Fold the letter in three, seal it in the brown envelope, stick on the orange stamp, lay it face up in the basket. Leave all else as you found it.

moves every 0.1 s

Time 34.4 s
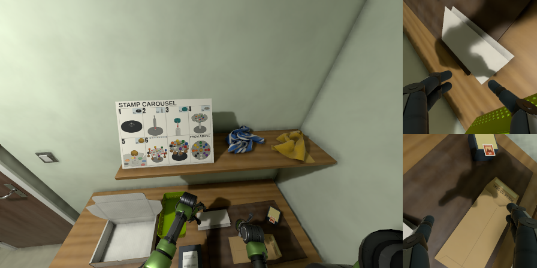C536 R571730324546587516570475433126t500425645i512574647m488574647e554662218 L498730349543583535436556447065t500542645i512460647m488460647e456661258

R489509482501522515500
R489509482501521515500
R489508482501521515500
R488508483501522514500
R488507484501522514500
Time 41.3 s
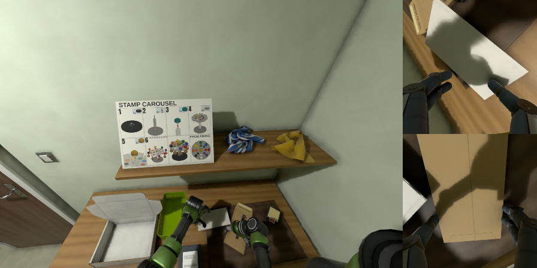C536 R554745322501600499590498457113t500435645i512565647m488565647e552665232 L505740349543583536436556447065t500541645i512460647m488460647e460659263

R508500512500474500500
R509500512500474500500
R511500512500473500500
R512500513500473500500
R513500513500473500500
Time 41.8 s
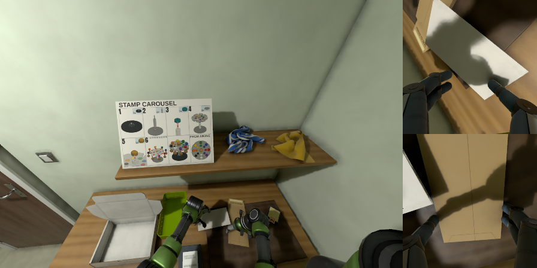C536 R558745327501600500600499490113t500435645i512565647m488565647e555666243 L505740349543583536436556447065t500541645i512460647m488460647e460659263

R513500513500474500500
R514500513500474500500
R515500513500474500500
R516500514500474500500
R516500514500474500500
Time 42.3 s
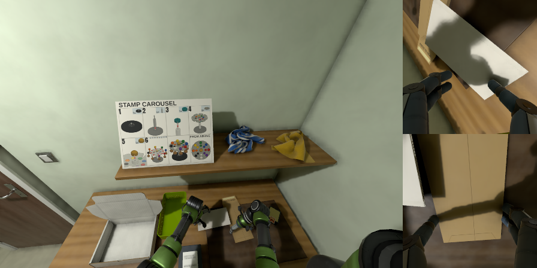C536 R564745332501600500597499525113t500435645i512565647m488565647e558665255 L505740349543583536436556447065t500541645i512460647m488460647e460659262

R516500514500474500500
R516500514500474500500
R517500514500474500500 Lt500500501
R517500514500474500500
R517500514500474500500
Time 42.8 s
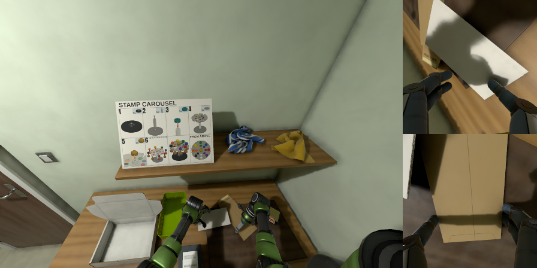C536 R571745338501600501582499557113t500435645i512565647m488564647e562662268 L505740349543583536436556447065t500541646i512460647m488460647e460659262

R518500515500474500500
R518500515500474499500 Lt500501500
R518500515500474499500
R518500515500474500500 Lt500501499
R518500515500474500500
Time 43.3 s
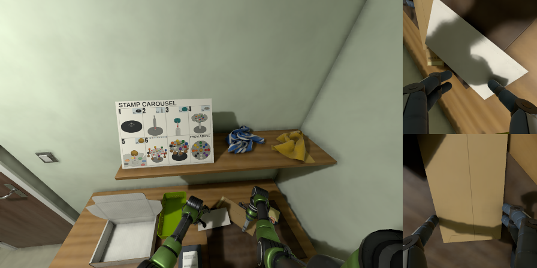C536 R578745344500600501557499582113t500435645i512565647m488564647e565658279 L505740349543583536436556447065t500542646i512460647m488460647e460659262

R518500514500474500500
R518500514500474499500
R518500514500474499500
R518500514500474500500
R518500513500474500500
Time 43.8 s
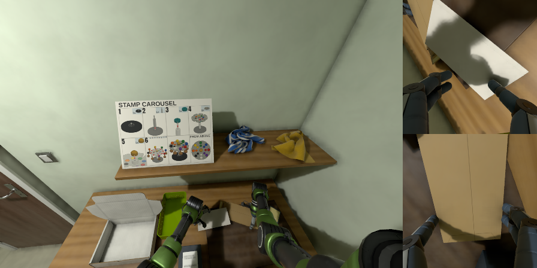C536 R585745350500600501525499597113t500435645i512565647m488564647e568653290 L505740349543583536436556447065t500542645i512460647m488460647e459659262

R518500512500474500500
R518500512500474500500
R516500510500476499500
R513500509500479499500
R509500506500485499500
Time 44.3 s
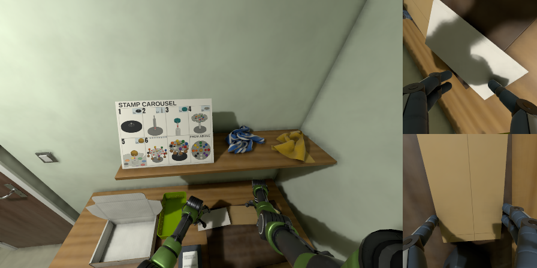C536 R592745355500600501493499600113t500435645i512565647m488564647e570647299 L505740349543583536436556447065t500542645i512460647m488460647e459659262

hold
Lt500500501
hold
hold
hold
R499501500501499500500 L499494499
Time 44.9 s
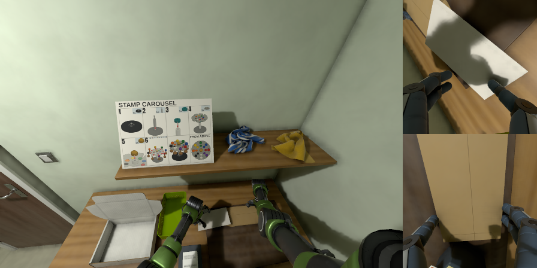C536 R593745355500600501488499599113t500435645i512565647m488564647e571646300 L505740349543583536436556447065t500542646i512460647m488460647e460659262

R499501500501498500500 L502488500
L519484502t500500499
R499500500 L539486504
R499500500500499500500 L556494507
L559503506
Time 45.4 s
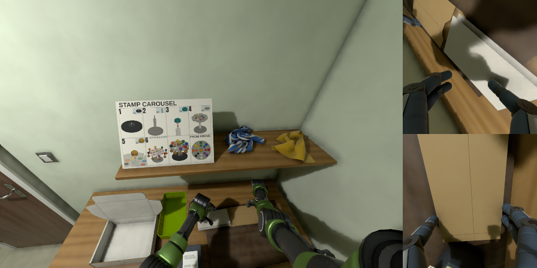C536 R593745356500600501486499599113t500434645i512565647m488564647e571646300 L517736351543583536436556447065t500542645i512460647m488460647e464657265

L544509504
L525511501
L508508499
R498500499 L501504499
R490500499 L499501499500500500500
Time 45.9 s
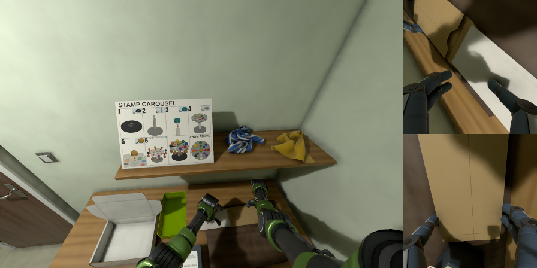C536 R593745356500600501486499599113t500434645i512565647m488564647e570646300 L526739351543583536436556447064t500541645i512460647m488460647e471652272

R481500498
R474500496 Lt500501501
R470500495
R468500494
R469500494 L497499498
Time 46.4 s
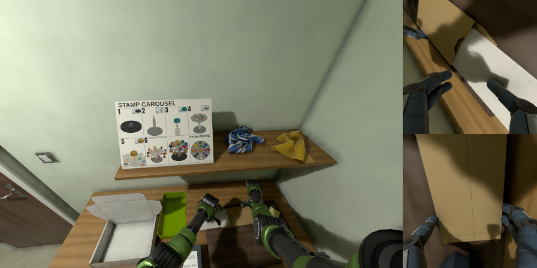C536 R583745355500600501486499599113t500434645i512564647m488564647e566649296 L526739351542583536436556447063t500540646i512460647m488460647e471652272

R477500495 L493493498t500503501
R486500497 L485487497t500503500
L469484495
L452486494t500500499
L440492492
